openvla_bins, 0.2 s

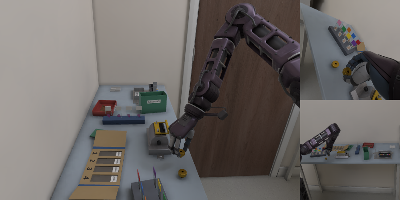R 98 160 657, -3 91 41, -81 22 -55, 19, tips 13 24 104, 20 56 105, 5 55 105, -8 34 50, -18 33 45. Base. Camera 476, 3 -91 -41

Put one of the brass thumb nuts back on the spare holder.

127 99 119 128 124 126 13 128 128 128 128 128 128 128 128 128 128 128 128 128 129 127 128 128 128
